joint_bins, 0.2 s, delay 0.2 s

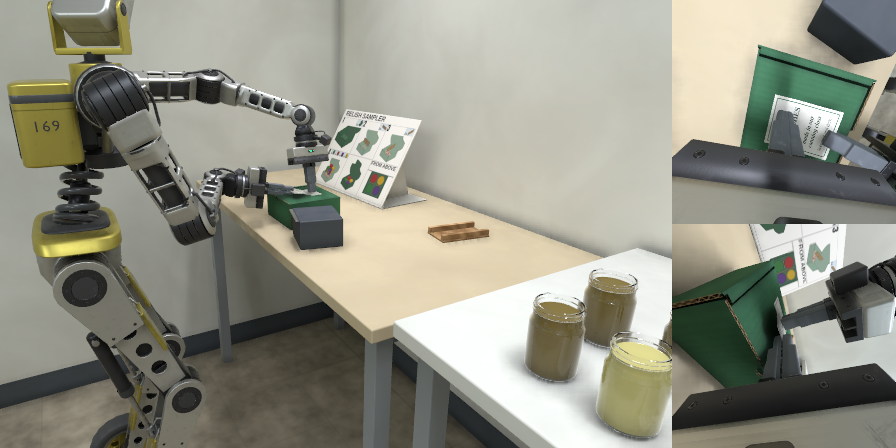R joints 23 -7 -65 81 -60 -79 -11, 496 51 890, 97 -20 -17, 17 0 98, 0. L joints 90 11 -110 55 112 -65 -49, 565 43 889, 1 -21 -98, -100 -4 0, 0. Torso joints 423. Base. Camera -40 -1206 1250, 46 83 -32, 88 -48 0

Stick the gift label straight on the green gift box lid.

128 128 128 129 128 128 127 28 128 128 128 128 128 128 128 0 128 128 128 128
